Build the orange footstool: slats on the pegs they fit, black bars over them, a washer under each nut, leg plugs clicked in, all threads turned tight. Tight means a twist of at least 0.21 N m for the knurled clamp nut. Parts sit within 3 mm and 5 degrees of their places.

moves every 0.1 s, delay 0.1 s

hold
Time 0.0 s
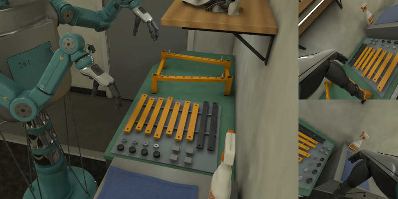C534 R459629447500600500585500447096t515488623i521606624m504606625e390632443 L493614561500600500415500553096t515512623i521394624m504394625e432611611

hold
hold
Re502503504 Le502502500
hold
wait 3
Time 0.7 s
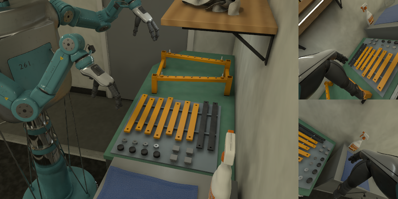C534 R459629447500600500585500447096t515488623i521606624m504606625e391633444 L493614561500600500415500553096t515512623i521394624m504394625e432612611

hold
hold
R501499499499500499500
R502496498498499498500
R504492496495498496500e501497487
R506489493492497494500e502495478
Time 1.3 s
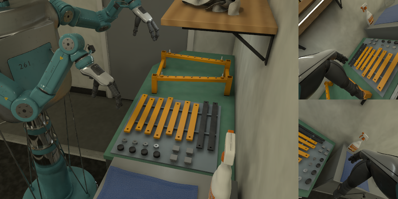C534 R460628446502600498585497448096t515488623i521606624m504606625e391632441 L493614561500600500415500553096t515512623i521394624m504394625e432612611

R508487491490496492500e501493473
R509485490489495491500e501490469
R508484489487494491500e500486463
R507484488486493491500e498482458
R505487485485492492500e495477454
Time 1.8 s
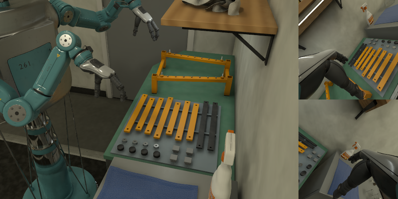C534 R465620441518596478587473459096t515488623i521606624m504606625e391625423 L493614561500600500415500553096t515512623i521394624m504394625e432612611

R502491482485492494500e492473451
R499496478485492496500e487468449
R495501472486493498500e482464449
R489506465488494501500e476460450
R483511457491496504500e470458453
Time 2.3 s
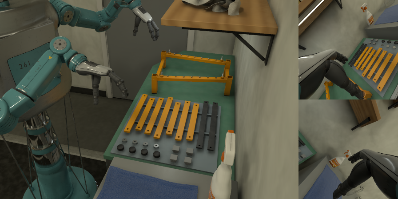C534 R465617428531584456588457481096t515488623i521606624m504606625e383608396 L493614561500600500415500553096t515512623i521394624m504394625e432612611

R477515450494499506500e463457457
R469517446497502508500e457458462
R461518443500506509500e453459468
R454518444504509509500e449463474
R449518447508511508500e445469480
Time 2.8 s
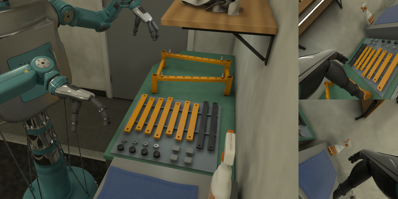C534 R448626399519584448593467481096t515488623i521606624m504606625e360586377 L493614561500600500415500553096t515512623i521394624m504394625e432612611

R446518453511513506500e444474486
R445518462513514505500e447478492
R446517471515515504500e450486497
R450517480516515502500e452492500
R456516488517514500500e456495503 Le499499501
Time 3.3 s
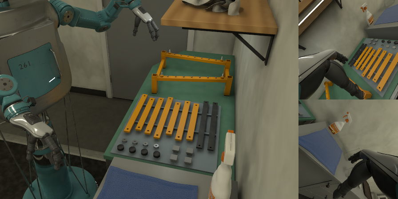C534 R422635380502593464588482456096t515488623i521606624m504606625e336577373 L493614561500600500415500553096t515512623i521394624m504394625e432612611

R462515495516512499500e462499504
R469513500515511499500e468503505
R476510503513510498500e474503506 Le499499501
R482508504510508498500e480504504
R488506504507505499500e486504503
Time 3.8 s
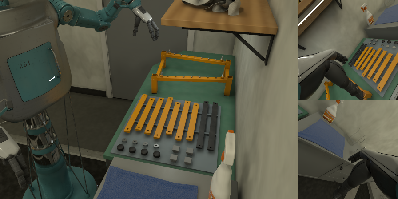C534 R401643378499600494574497433096t515488623i521606624m504606625e314578376 L493614561500600500415500553096t515512623i521394624m504394625e432611612

R493504503505503499500e492502501
hold
hold
hold
hold
R500499500 L500502500e502505498
